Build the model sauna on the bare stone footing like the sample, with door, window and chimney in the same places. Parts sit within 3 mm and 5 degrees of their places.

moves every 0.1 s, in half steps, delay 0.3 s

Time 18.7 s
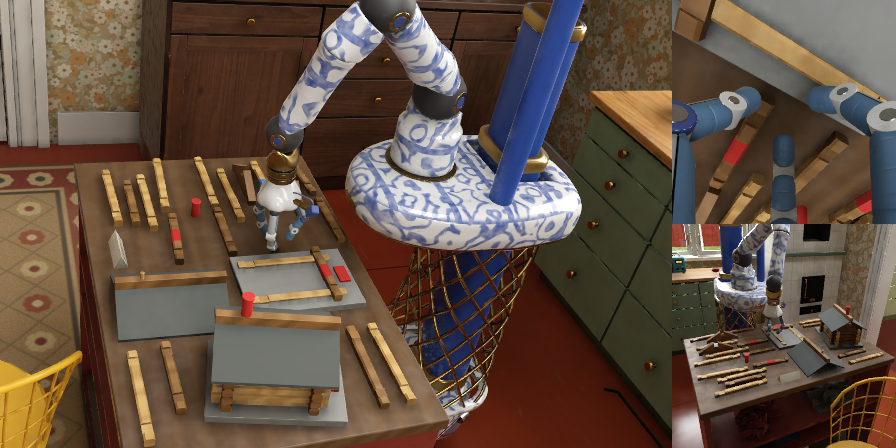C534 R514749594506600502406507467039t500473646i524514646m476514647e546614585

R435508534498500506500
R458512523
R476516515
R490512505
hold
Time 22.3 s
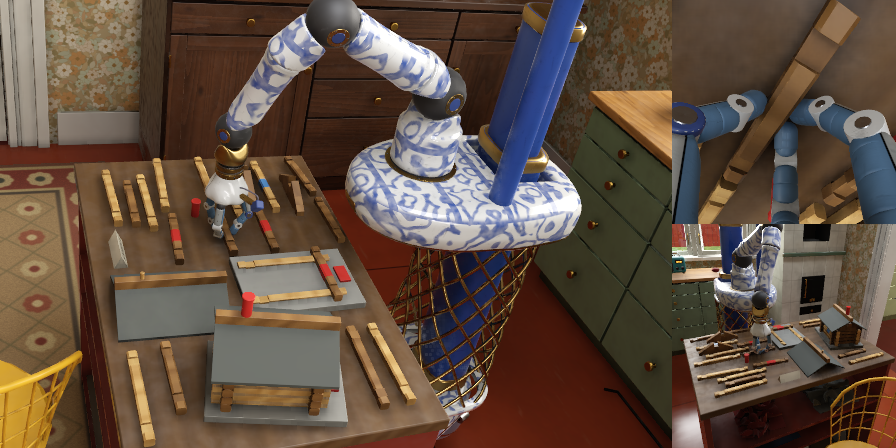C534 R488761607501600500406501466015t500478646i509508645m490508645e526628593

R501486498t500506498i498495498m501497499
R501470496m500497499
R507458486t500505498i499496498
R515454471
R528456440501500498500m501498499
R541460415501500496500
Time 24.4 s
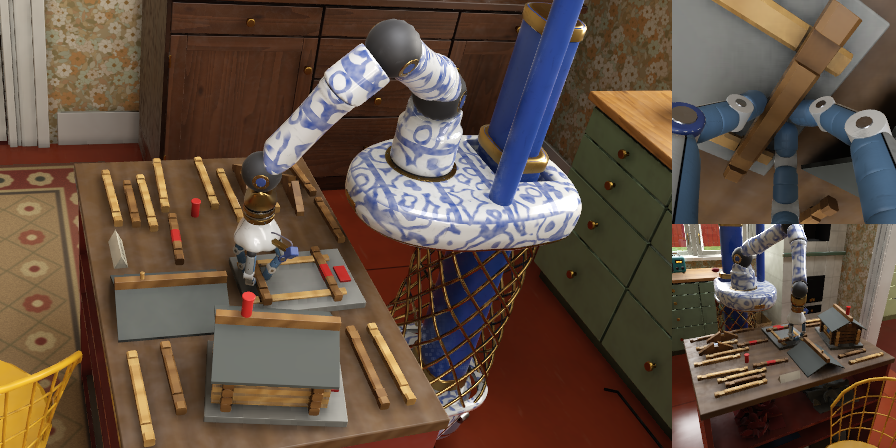C534 R509755565506600504406507467016t500478646i509508645m489508644e552626569

R500506500
hold
R500504500
R500504500
R500504500
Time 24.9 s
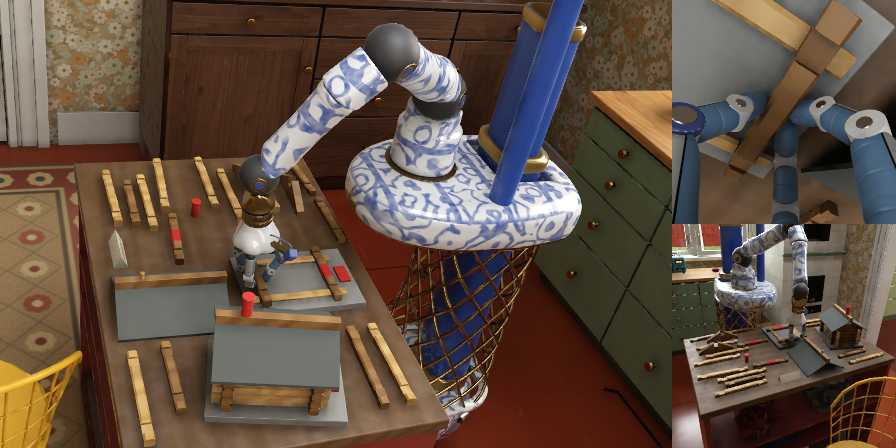C534 R509756565508600505406509466016t500478646i509508645m489508644e551628568

hold
hold
R500500500
hold
hold
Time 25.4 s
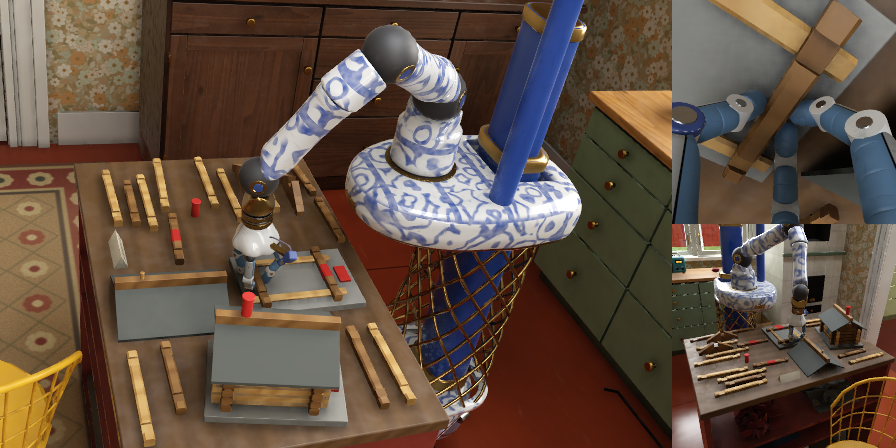C534 R509757565508600505406509466016t500478646i509508645m489508644e551629568

R499500502
R499502502t500503499i499497499m501498499
Rt500501500i500499500m500499500
Rt500499500i501500500m499500500
Rt500499500i501501500m498501500
Rt500498500i502501500
Rt500498499i503501500m497502500
Rt500497499i503501500
Rt500499500i504502501m496502501
R500498500t500501500i507503501m495502501
R497486501i507503501m495502501
R496474505t500499500i509503501m494502501
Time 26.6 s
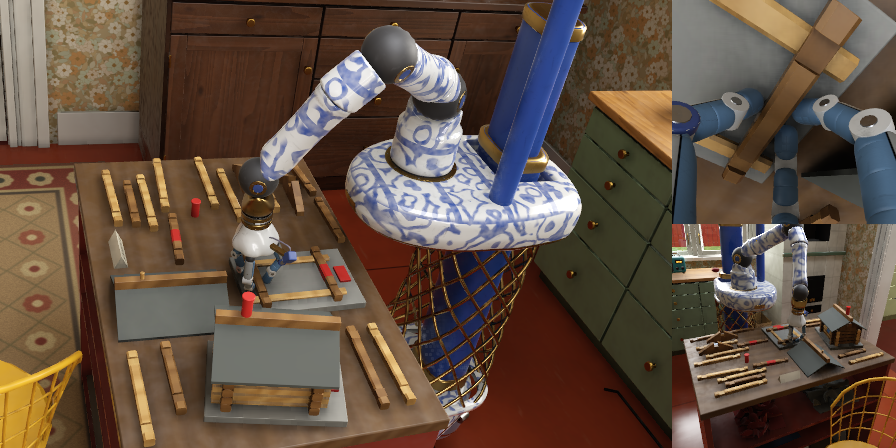C534 R509758565508600505406509466022t500474646i511509645m487510644e550629568

R488466517499500502500i507502501m495502501e507480511
R475468534m496502501e498480516
R457472555499502504500m497501501e479482529
R441476575498502506500e464482540
R432480588498502506500e453486547
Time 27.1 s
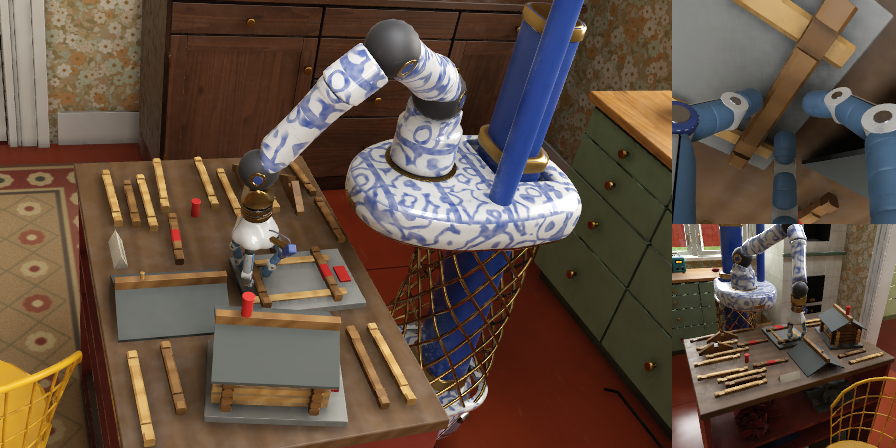C534 R508753567507600505406508466034t500474646i521513646m480512646e552626569

R428484595497502508500e448492549
R425488596497502508500i501500500e448498551
R424490598497502508500e448502556
R427490597497502508500e448506556
R427490597497504508500
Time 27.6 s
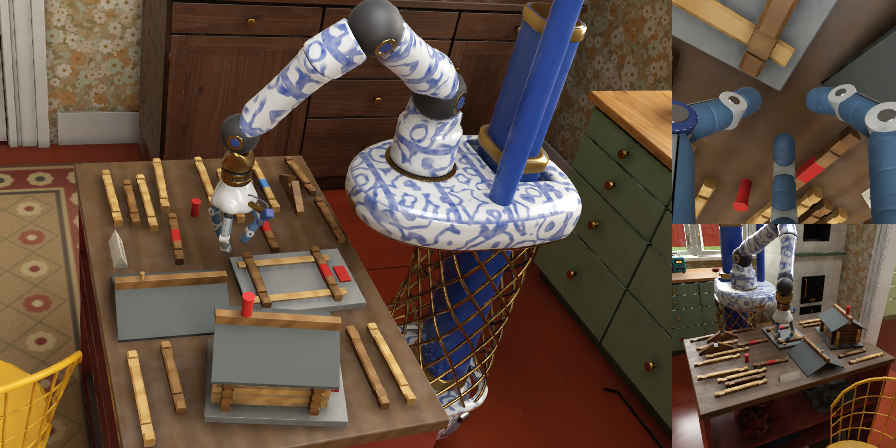C534 R492747585503600502406503467037t500473646i523513646m477513647e542622579

R425490596497504508500
R425494596497502508500
R425498596497502508500
R428506595499502508500
R431516590499502508500e456540557
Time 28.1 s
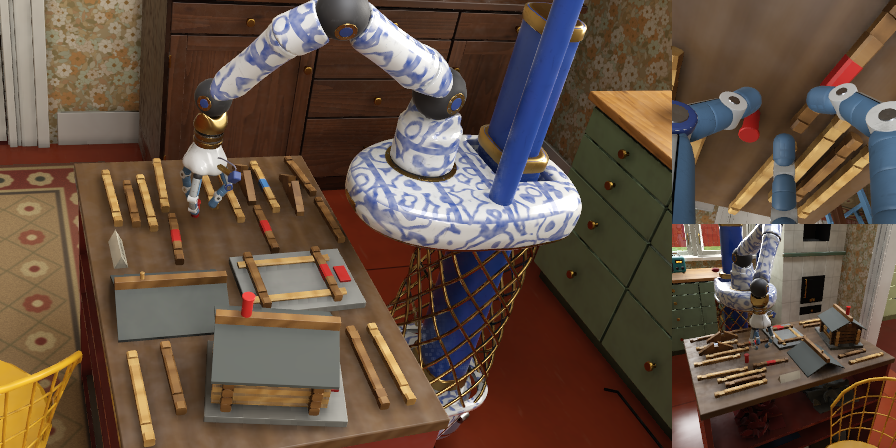C534 R472745610497600499405497470038t500473646i524513646m477513647e528624594

R439526580497502508500e458546553
R448528566497502508500
R458524553498502506500
R471522534499502504500
R484522520
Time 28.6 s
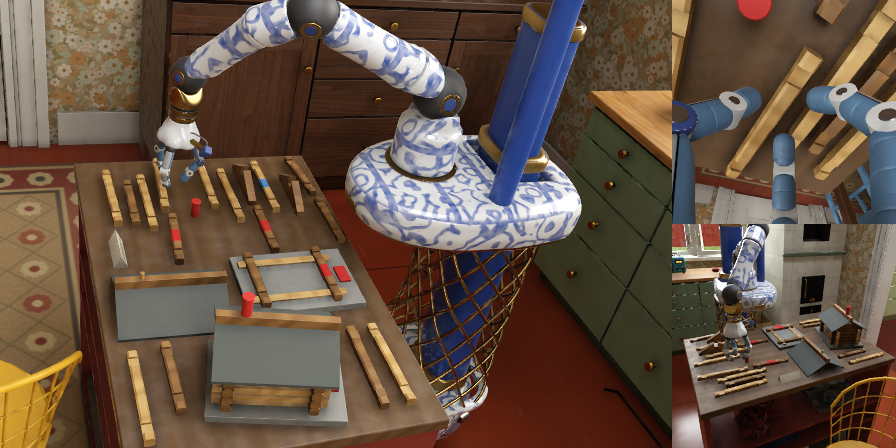C534 R454748633491600497405491471038t500473646i524513646m477513647e516633610

R493514508
hold
hold
hold
R500518500499500502500
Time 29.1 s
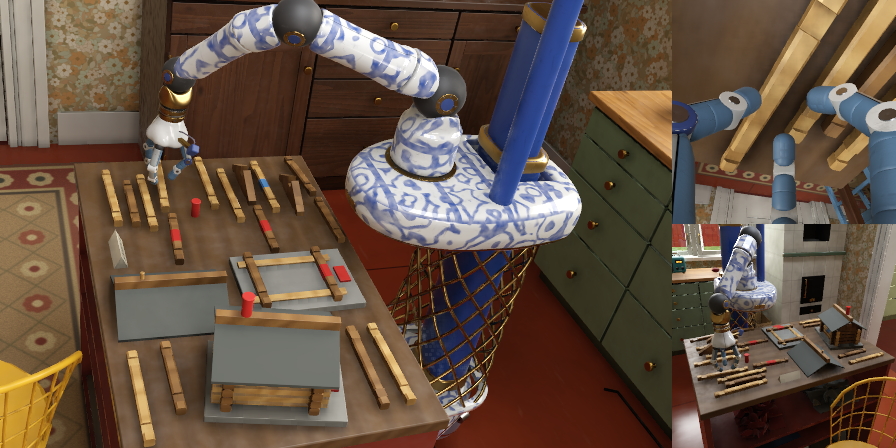C534 R447753642489599496404488473038t500473646i524513646m477513647e511640617

R500534500t500502500i498499500m502499500
R502538501t500504500i496498500m504497500
R500528500
R501516498t500504500i496498500m504497500
Rt500504500i496498500m504498500
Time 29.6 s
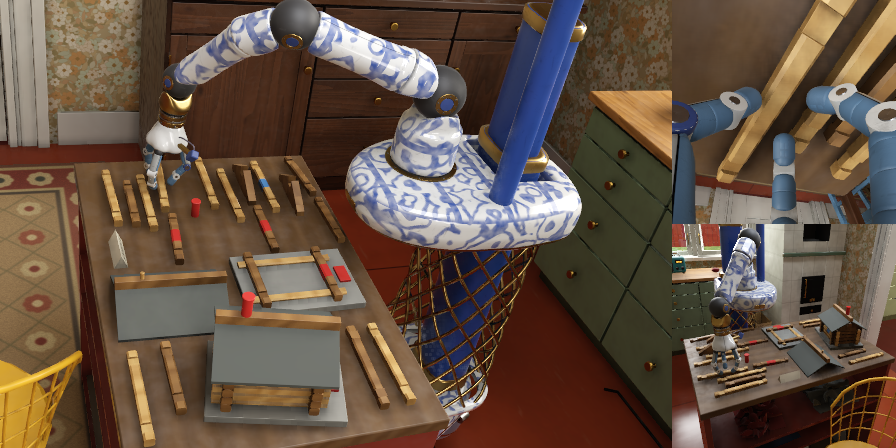C534 R447758642488599496405487473036t500474646i523513646m478513647e510642618

Rt500504500i496498500
Rt500499500i496497500m501500500
Ri496497500
Ri495497500
Ri495497500
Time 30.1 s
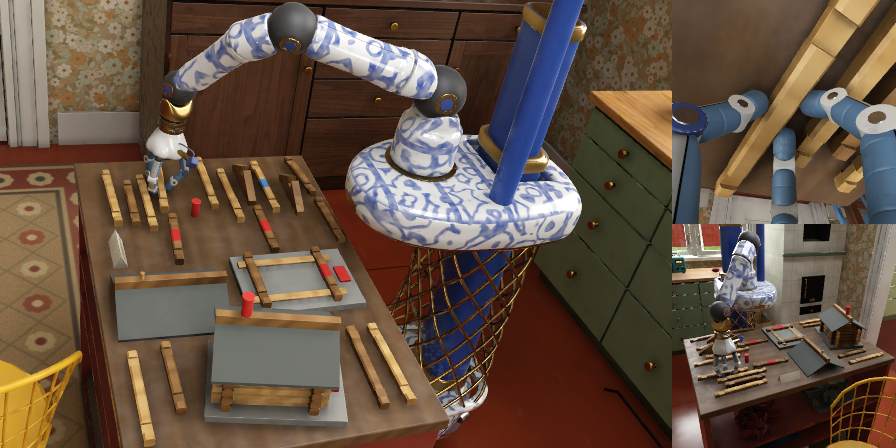C534 R447761642488599496405487473026t500479647i518511647m483511647e509645618

Rt500503499i497498498m504497498
Rt500506498i495496496m508495496
Rt500508498i495495496m509494496
Rm506496498
Rm502497499
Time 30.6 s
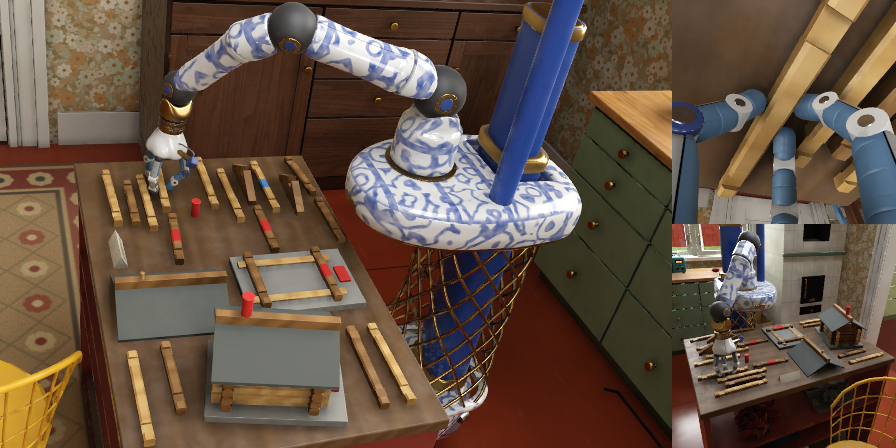C534 R447761642488599496405487473022t500477646i513509647m484510646e509645618

Ri497495498m500497500
Rt500506497m500496499
R500498500
R500486500i499495498m499496499
R503470499500498500500t500505498i500495499m499497500
R511456493502494501500i501495499m498497500
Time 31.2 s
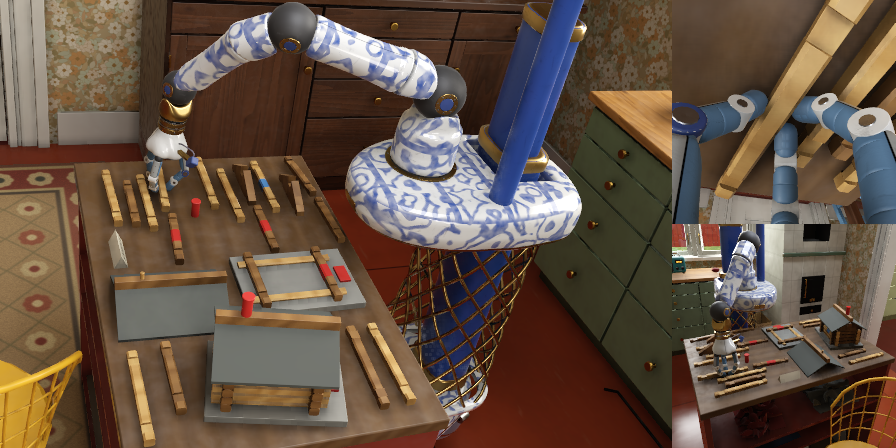C534 R447761642488599496405487473018t500478647i512508645m488508645e509645618

R520446486503488499500
R537432473503478499500
R555426460505468498500i501496500m498497500e548422466
R580440442508454496500
R595466430510444497500
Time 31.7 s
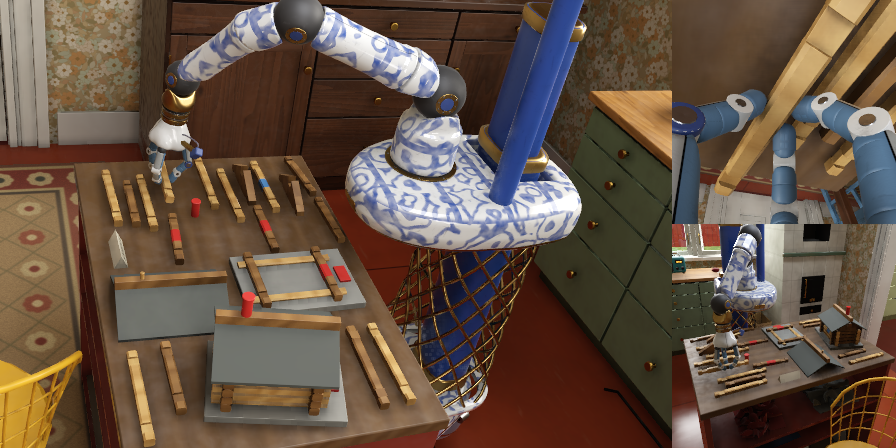C534 R449753640488599496406487469018t500477646i512507645m487508645e512637617

R606488423508438496500
R609500422508436495500
R610506418508436495500
R610508418508436495500
R609508420508436495500
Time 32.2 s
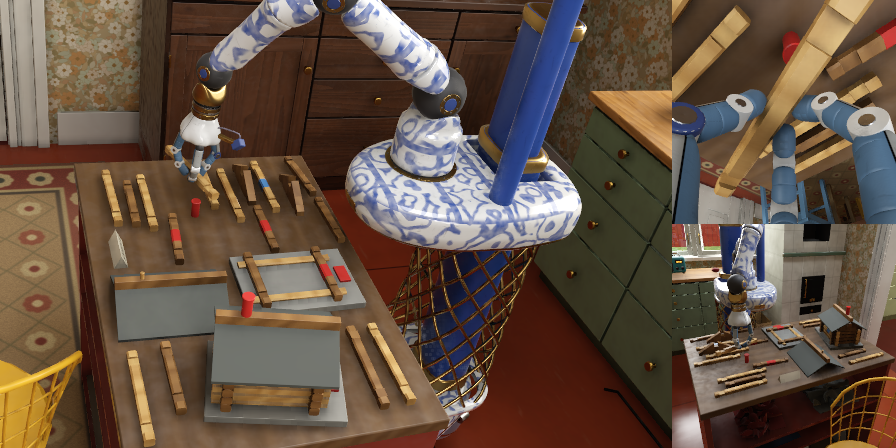C534 R470741626490599497427491433019t500477646i512507646m487508645e527617610

R609508420506436494500e546476466
R609508422506436494500e547480464
R606508423505438493500e545486463
R599512427505442493500e536492464
R587518436504448495500e528500463
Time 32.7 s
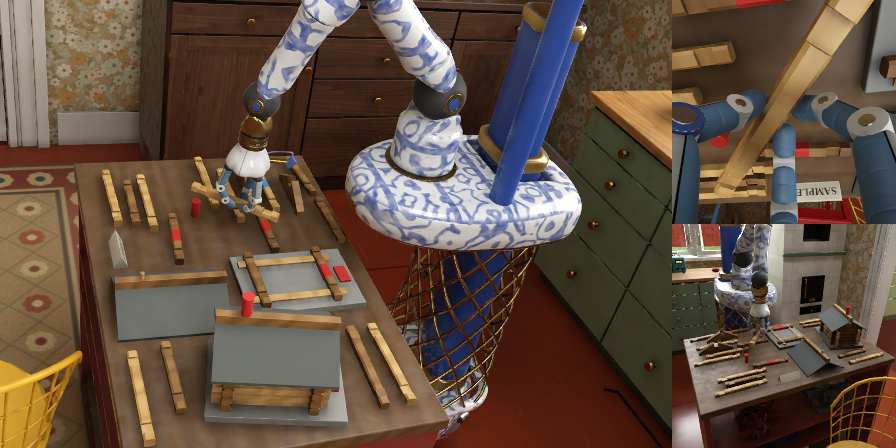C534 R499742605494600500476499403019t500477646i512507646m487508645e540608603

R571526449502458494500
R554532462501468496500
R529532479501482498500
R512530491
R501518498
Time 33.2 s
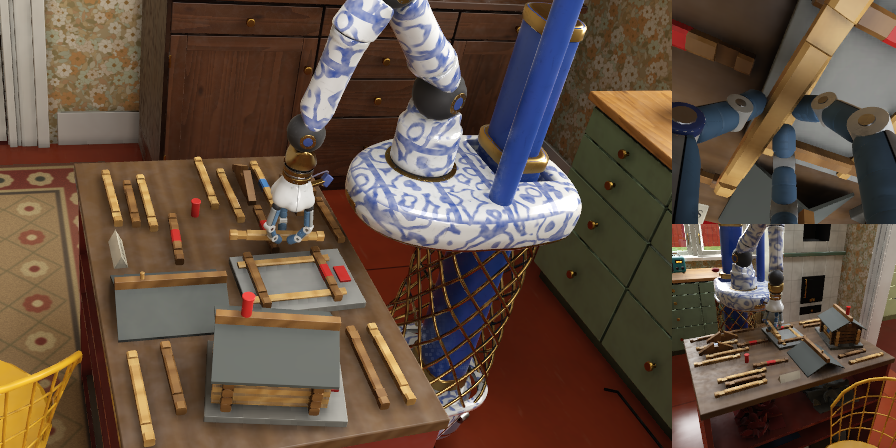C534 R523747589498600502525503403019t500477646i512507646m487508645e549607593

R500506500499500497500
hold
hold
R501502498498498499500
R501504496496498499500
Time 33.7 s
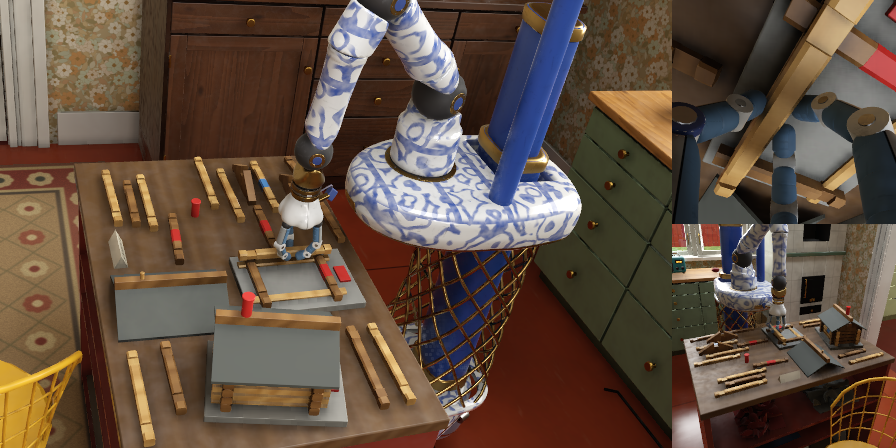C534 R527753586499600503533503405019t500477646i512507646m487508645e545611590

R501506498
R500506500498500499500
R502504501
R502504501
R500504500
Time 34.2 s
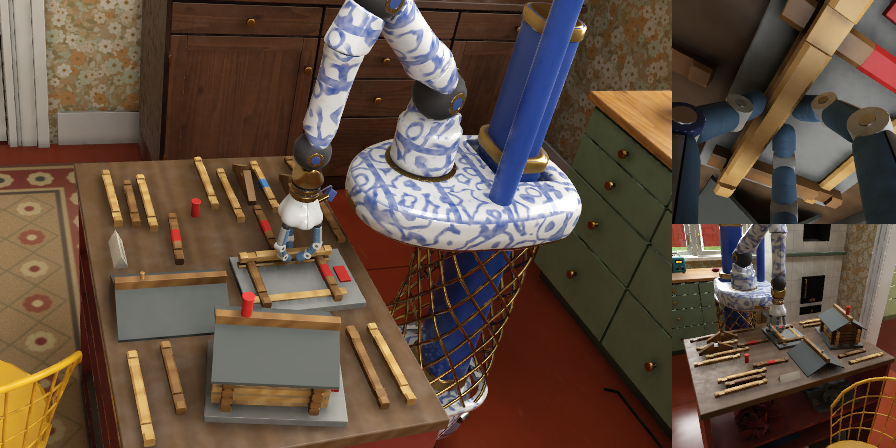C534 R527753585500600501534501406019t500477646i512507646m487508645e543611592

R500506500
hold
Rt500505498i497498498m503499498
hold
hold
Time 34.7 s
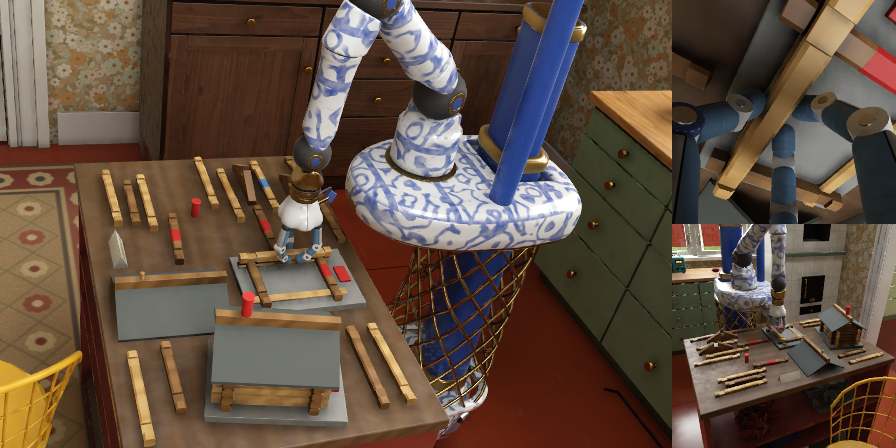C534 R527754585500600500534501406019t500477646i512507646m486507645e542612592

R497500501
R497498501
R497498501
R498498499
R501498498
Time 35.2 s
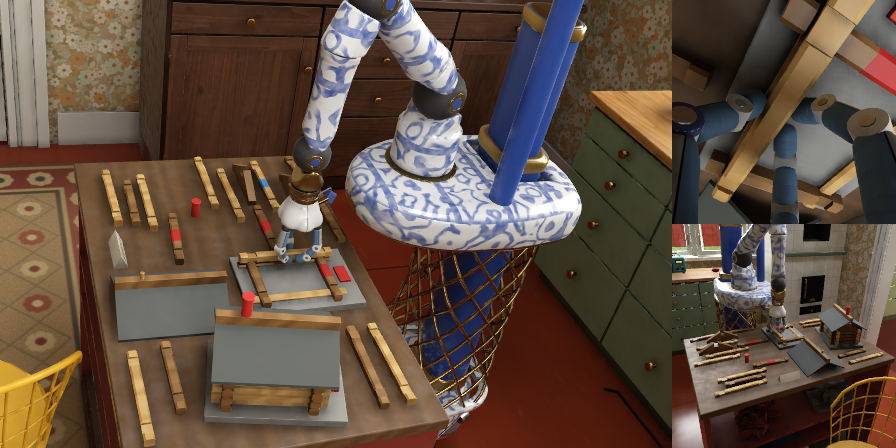C534 R527755585500600501534501406018t500478646i511508645m488508644e542612592

hold
R503500499
R504500501
R503500503
R501500504
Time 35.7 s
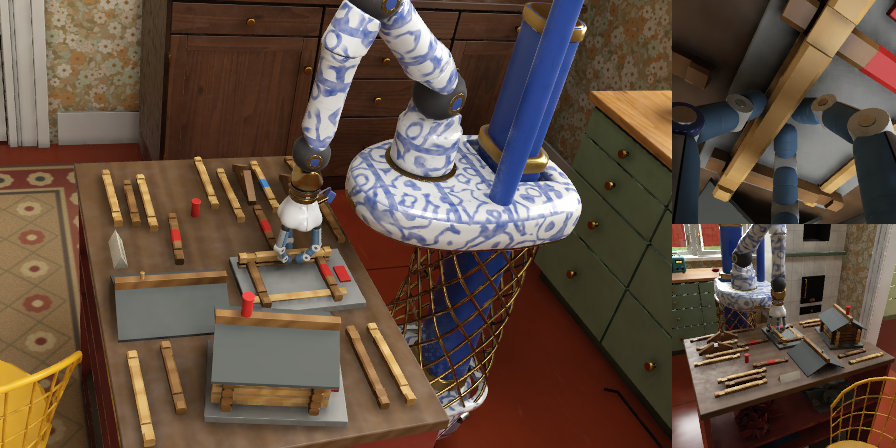C534 R527754585500600500534501406018t500478646i511508645m488508644e542612592

R499500504
R497500501
hold
R498500499
hold
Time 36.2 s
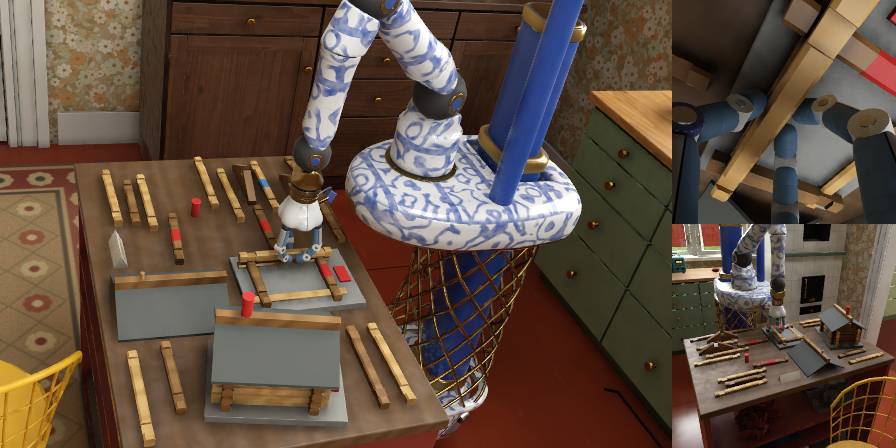C534 R527754586500600500534500406018t500478646i511508645m488508644e542612592

R501502498
hold
hold
hold
R500500500
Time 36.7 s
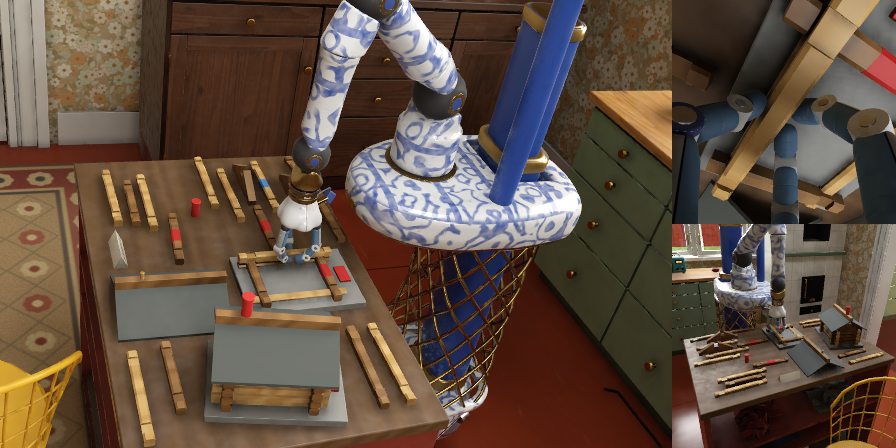C534 R527755586500600500534501406017t500478646i511508645m488508644e541612592

R500502500500498500500
hold
R500502500t500503499i499497499m501498500
Rt500501500i500499500m500499500
Rt500499500i501500500m499500500
Rt500499500i502501500m498501500
Rt500498500
Rt500498500i502501500m498501500
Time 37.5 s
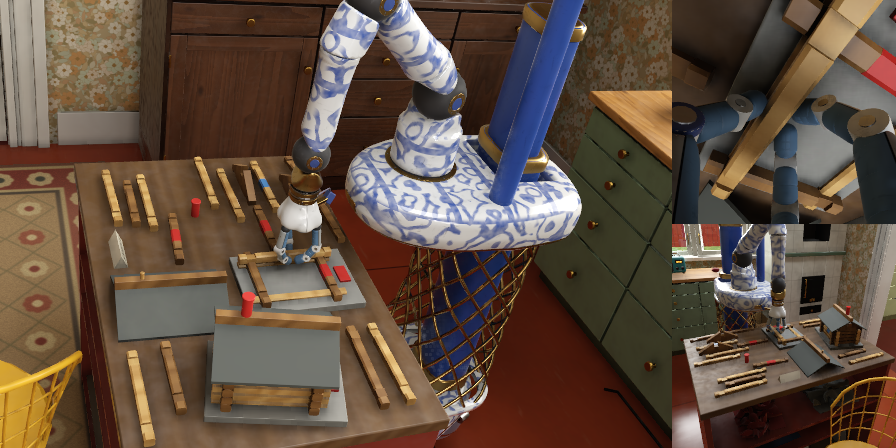C534 R527755585500600500534501406017t500477646i510508645m488508644e541613592

Ri502501500
hold
R500498500t500501500i506502501m496502501
R500486500t500502500i507502502m494502502
R495472502499502502500t500499500i508503502m492503502
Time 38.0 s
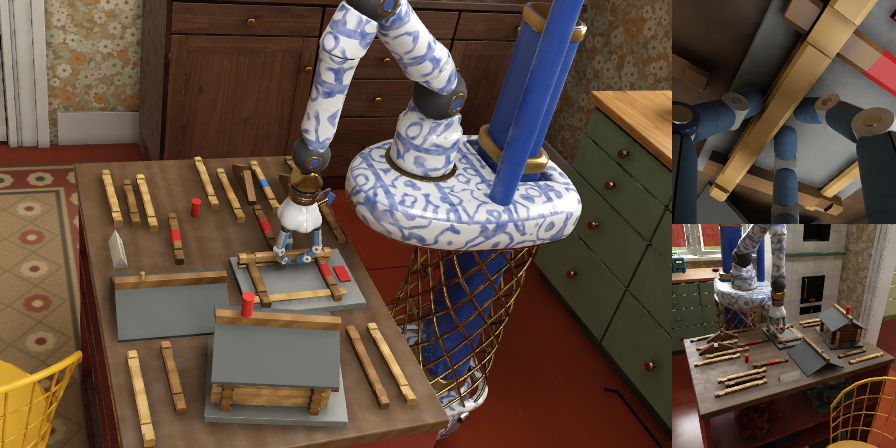C534 R527755585500600500534501406023t500475646i512510645m486509644e541613592

R480464510499512502500t500498500i507503501m493503502
R462466518499522502500
R432472529497536501500i503501500
R409480540497550503500t500499500
R391488548497560503500
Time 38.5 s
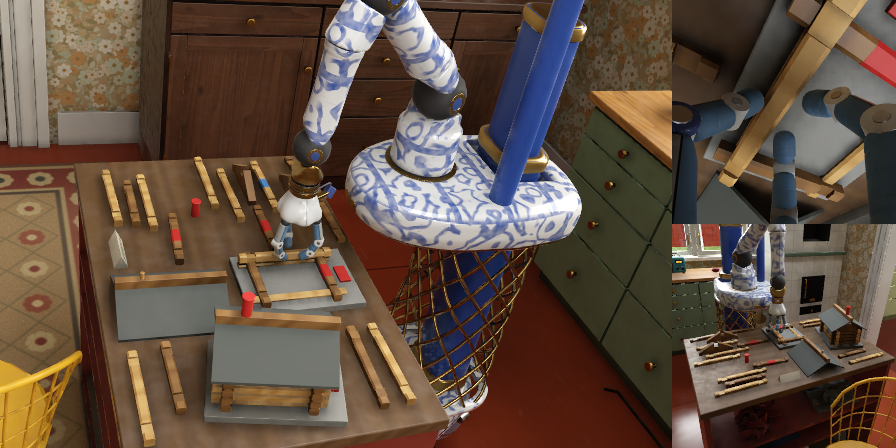C534 R525751586499600500531500405033t500474646i521513646m479512646e544609594

R386492550497562503500e465522509
R382494551496564505500
R384494552496564505500
R384494552494564504500
R384494552494564504500
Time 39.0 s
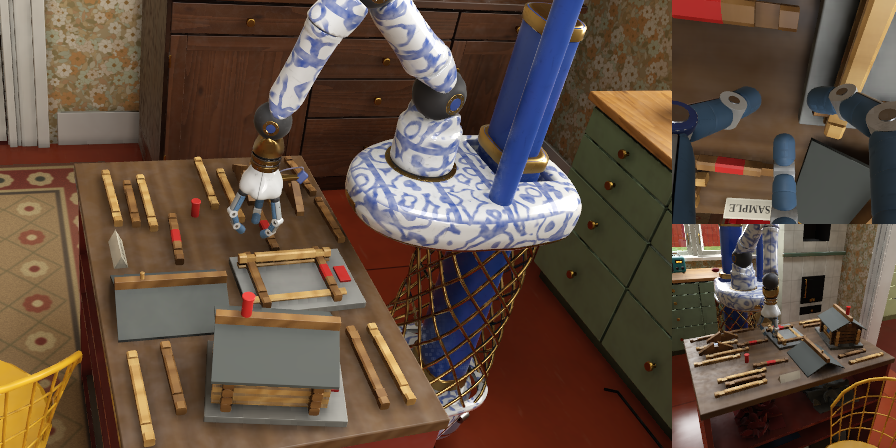C534 R502746596497600499487498401038t500473646i524514646m477513647e539610599

R384498552494564506500
R386500550492562505500
R392512546492558504500
R402524543492554504500e450574510
R417530536494544504500
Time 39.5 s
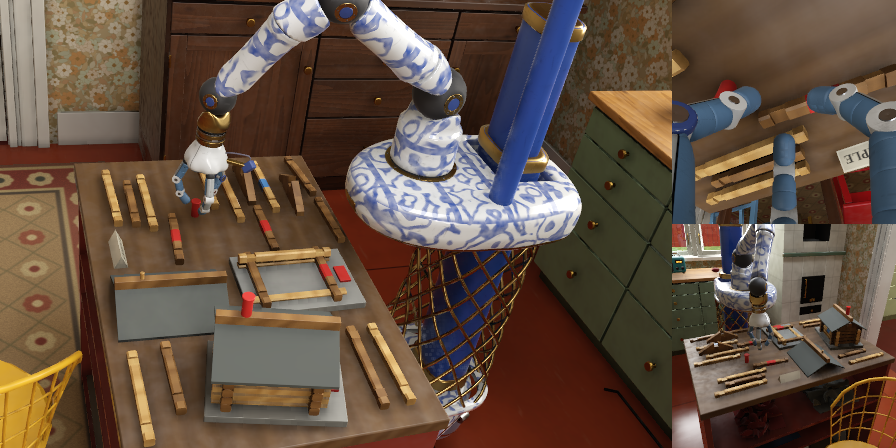C534 R471745609493600497435493424038t500473646i524514646m477514647e528621601

R435528528494536504500
R457526519497524503500
R475524510499514502500
R490516505499506502500
hold
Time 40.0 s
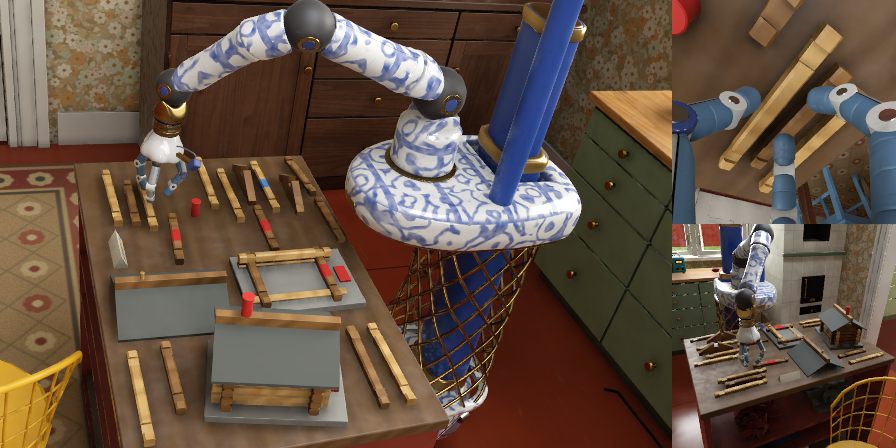C534 R447750619490599495409489461038t500473646i524514646m477514647e516638604

hold
hold
R503510499
R504520501
R504526501
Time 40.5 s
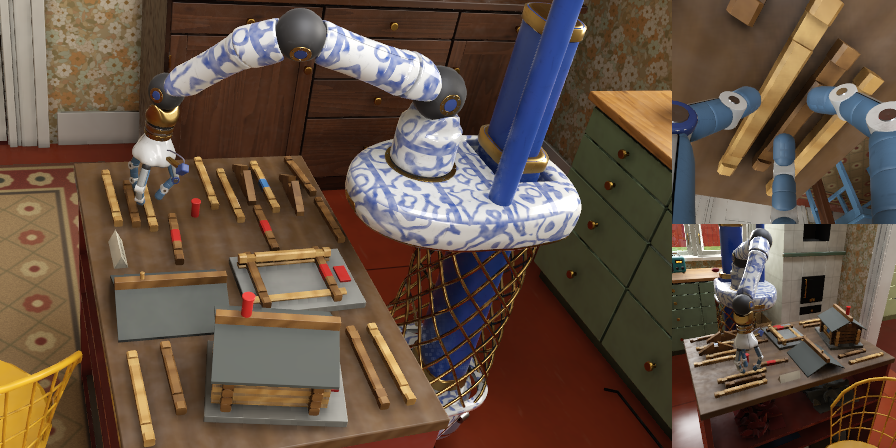C534 R444753620488599495406488467038t500473646i524514646m477514647e513642606

R502524501
R502522501
R500520500t500502500i498499500m503498500
R498512499t500505500i496498500m504497500
R496504499m505497500
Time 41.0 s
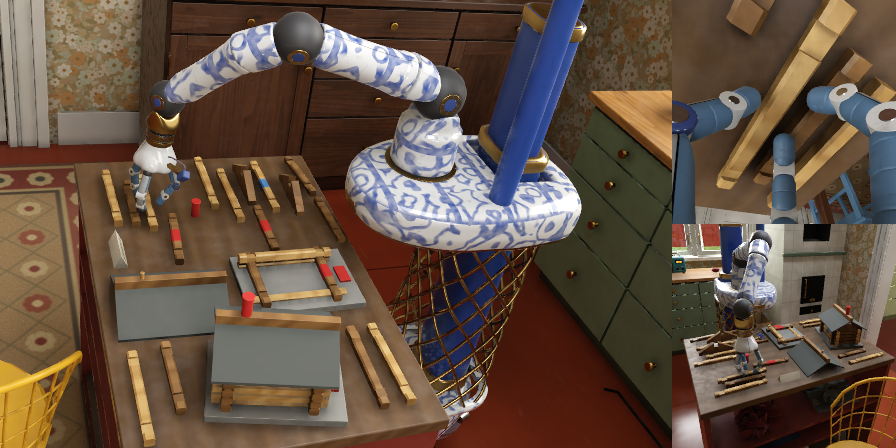C534 R444758621488599495407487467038t500473646i524514646m477514647e512645606

R496500499t500505500i496498500m505497500
Rt500505500i496497500
Ri496497500
Rt500502499i497498499m504497498
Rt500505497i494496496m508495495
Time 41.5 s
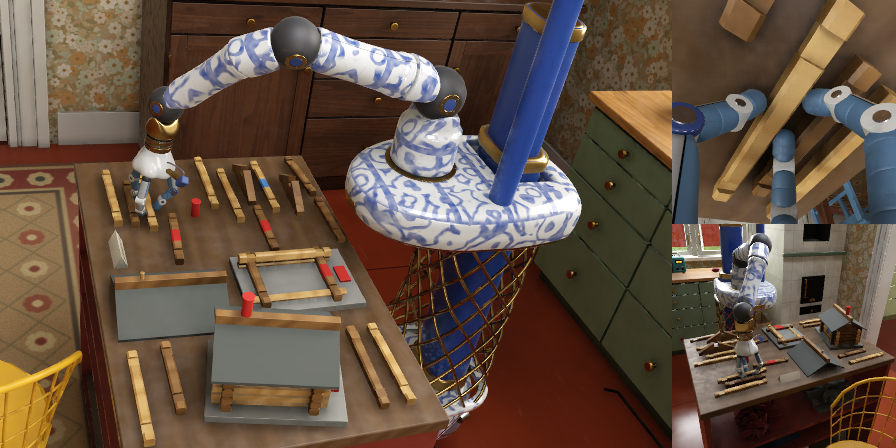C534 R444761620488599495407487467029t500478646i520512646m481511647e511647606

Rt500506497i494496496m508494495
Rt500508497i494496497m507495497
Ri497496499m503495499
Rt500508497
Rt500507497m502494499
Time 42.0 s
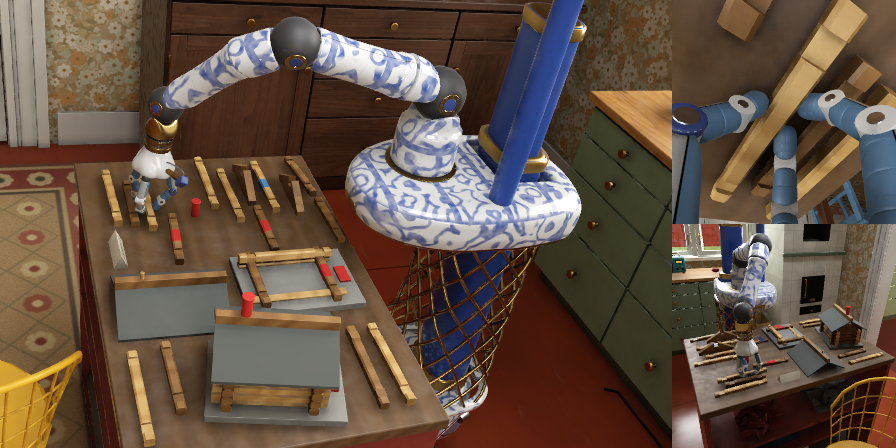C534 R444761620488599495407487467021t500479646i515510645m487509645e511647606

R500498500
R500486500t500506498i500496500m501494499
R503472499500498500500m500495499
R516462491500492500500i501496500
R533460480503486499500i501497499m499495499
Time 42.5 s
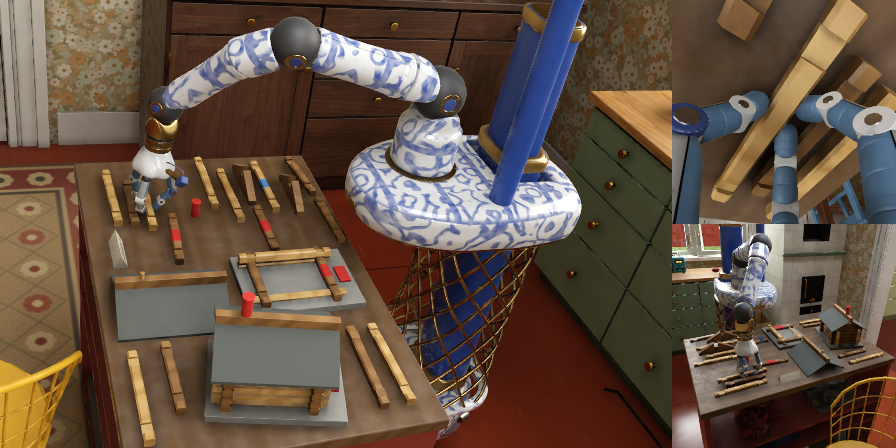C534 R444761620488599495407487467019t500479646i514510645m487509645e511647606

R556460463504474499500i502497499
R575462451507464498500m499496499
R592466440507456498500i502497500e556428463
R603474433507450498500
R609480429508448496500
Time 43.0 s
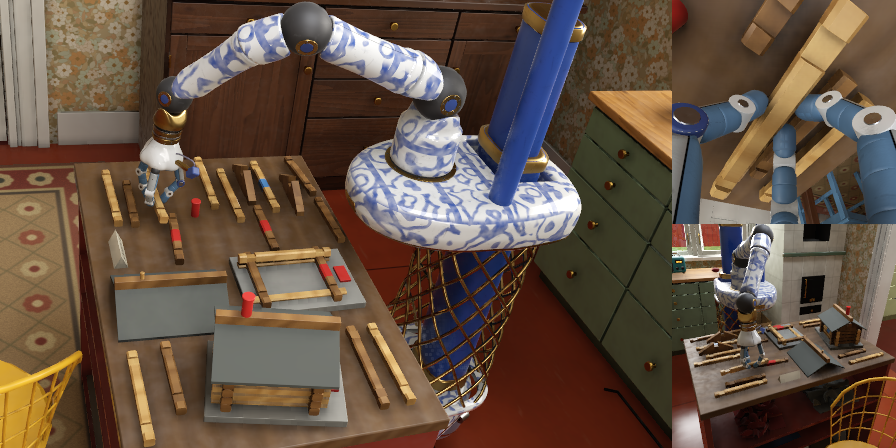C534 R450752616488599496411488457020t500479647i514509645m487508646e517636604

R609482429508448496500
R609482429508448496500
R609484429508446496500
R608490430506448496500
R609494429506448496500
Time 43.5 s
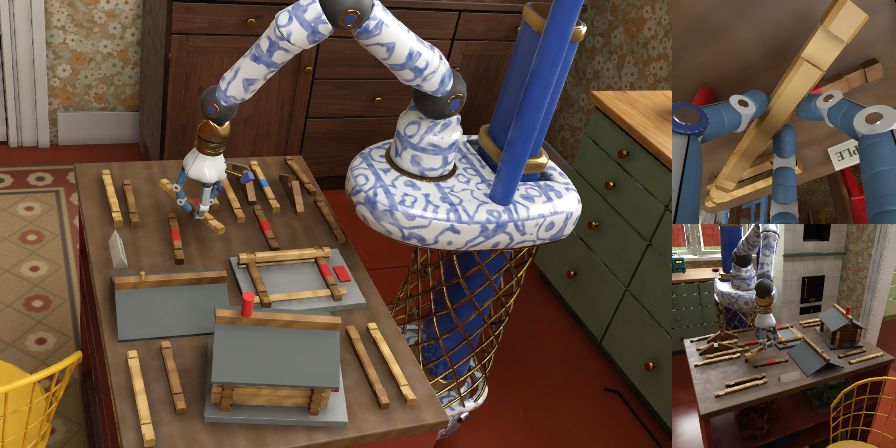C534 R476745600491600497437492423021t500479647i515509645m486508645e532619596

R609498429506448496500e561478467
R608502430506448496500e560486464
R608504430506448496500
R606506430504448495500
R600512436504452495500
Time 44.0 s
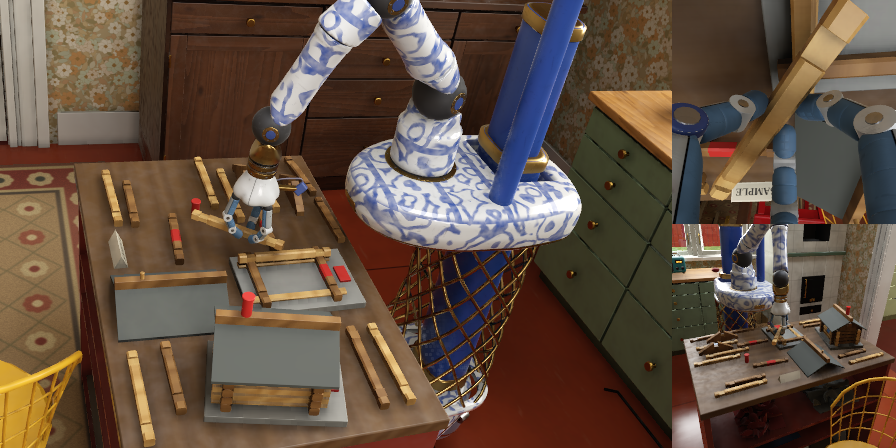C534 R505743582493600499480498402021t500479647i515509645m486508645e548609590

R586520444504458495500
R567526456503468497500
R550528467501476496500
R528530482501486498500
R512528491
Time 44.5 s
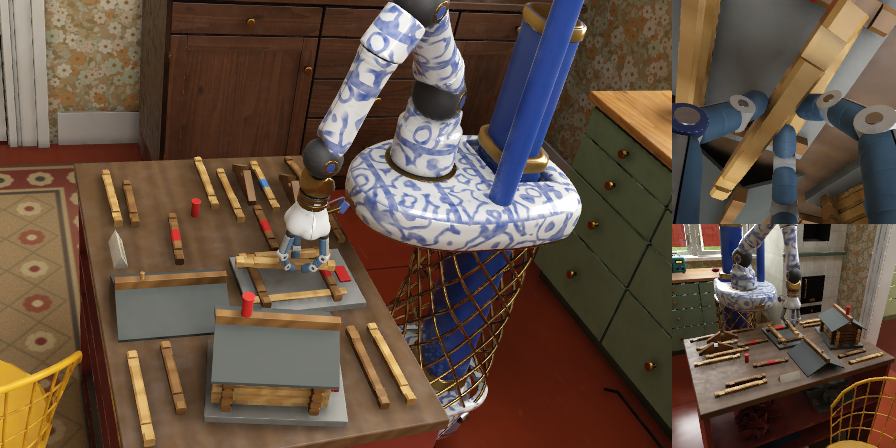C534 R531746566496600502523502403021t500479647i515509645m486508645e561608581

R503518499
R500506500498500499500
hold
hold
R500500500498498499500
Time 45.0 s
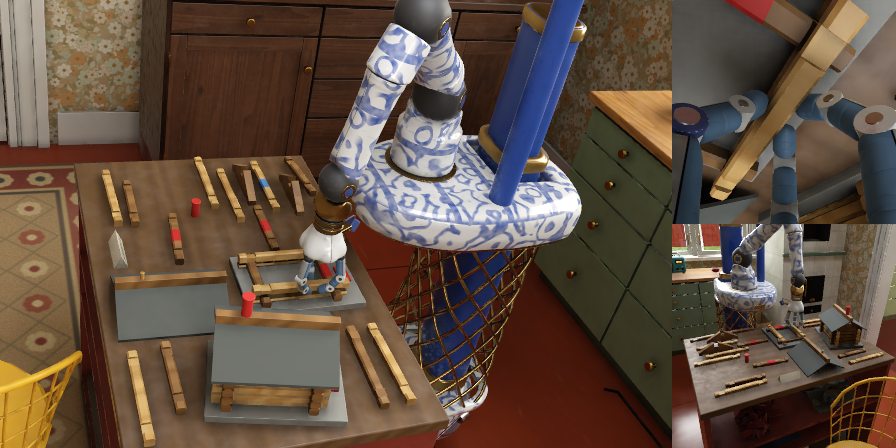C534 R538753561497600502534503406021t500479647i515509645m486508645e562613575

R499504502499498497500
R499506502
hold
R500504500
R500504500
